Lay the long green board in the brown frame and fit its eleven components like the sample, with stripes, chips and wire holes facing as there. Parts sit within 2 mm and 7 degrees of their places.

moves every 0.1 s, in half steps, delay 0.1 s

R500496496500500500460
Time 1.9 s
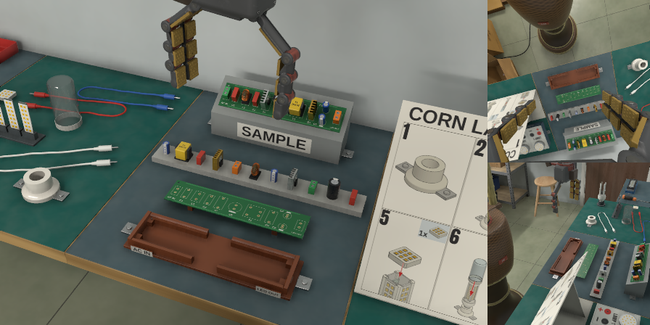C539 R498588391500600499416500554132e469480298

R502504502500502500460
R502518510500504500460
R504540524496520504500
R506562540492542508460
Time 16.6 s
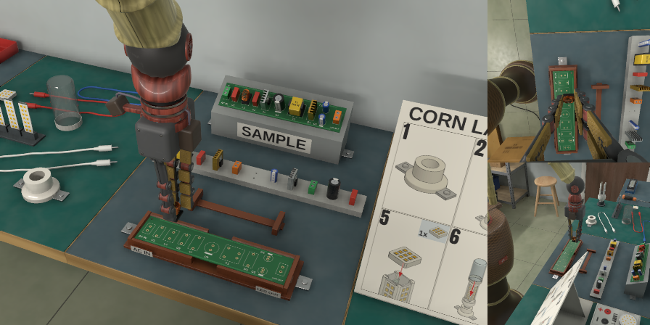C539 R475647400501600500535500594024e467499332

R498524494
R500512498
R500500498502500500500
hold
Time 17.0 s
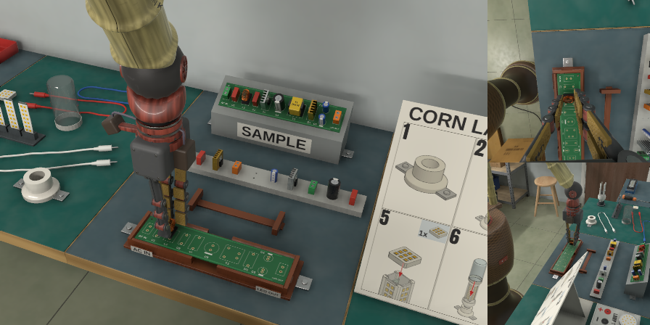C539 R474652399500600499535501594024e467501333

hold
hold
hold
hold
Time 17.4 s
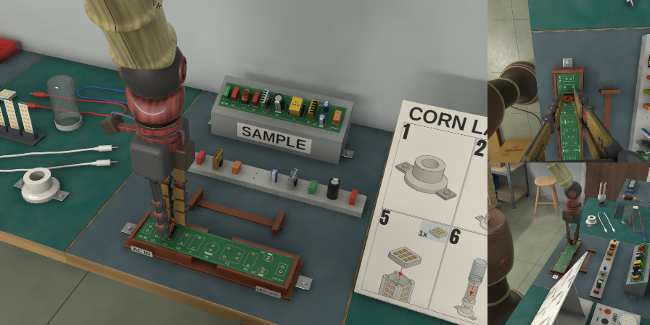C539 R474652399500600500535500594024e467501333

hold
hold
R502496498
R504498498500502500500
hold
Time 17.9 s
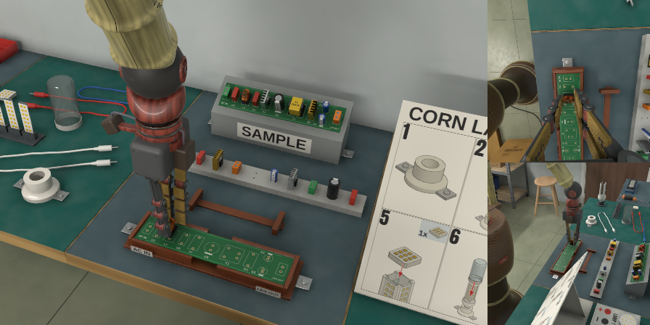C539 R474652399500600500535500594024e467501334

R502500498
R500500498
R500500498
R500502498
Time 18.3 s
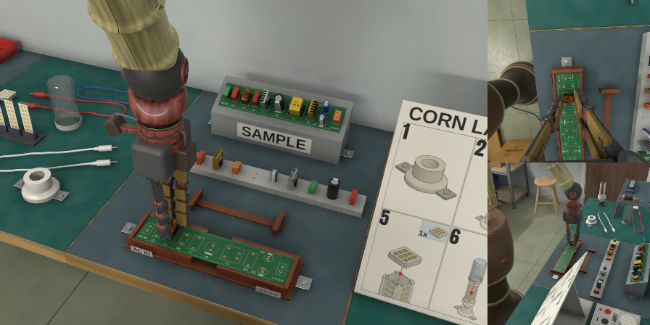C539 R474652399500600500535500594024e467501334

R500504498
R500504498
R502502496
R502500496
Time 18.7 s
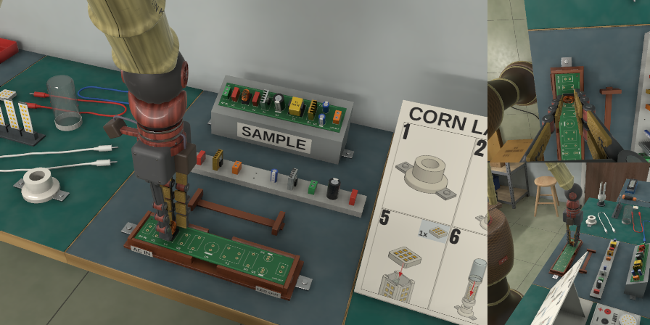C539 R474654399500600500535500594024e467502335

hold
hold
R500498498500500500510
R500498498500500500506
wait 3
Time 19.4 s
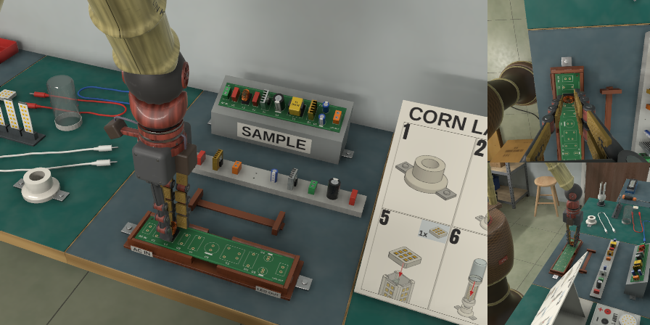C539 R474654399500600500535500594026e467502335

hold
hold
hold
R500482496
R500466498
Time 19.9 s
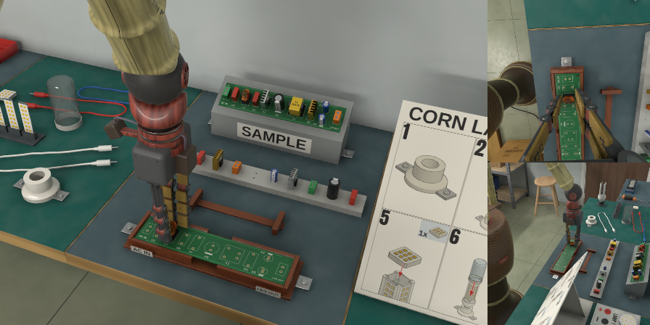C539 R474654399500600500535500594030e467501334

R500456506
R496456520500496500500
R492468554500488500500
R486482586500478500490
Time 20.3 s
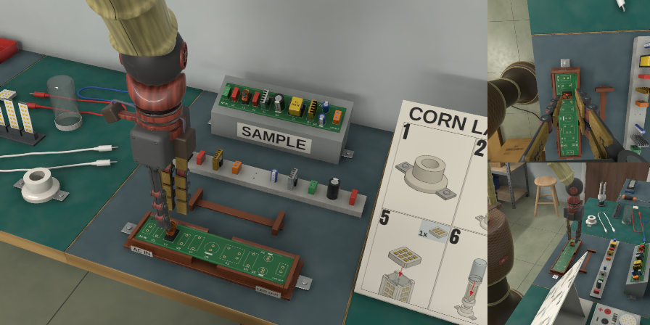C539 R474645403500600500533500594030e466500333

R484494604500472500500
R484496608500470500500
R484496606500468500500
R484494604502468502500
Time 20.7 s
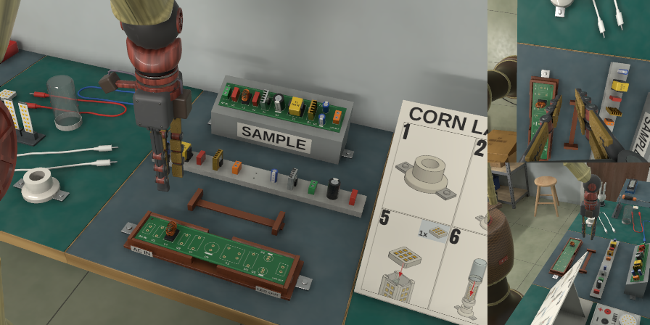C539 R470645426500600499513501599026e464509347

R484496604504468502500
R484498602504468500500
R486502588502474500500
R488508570502482500500
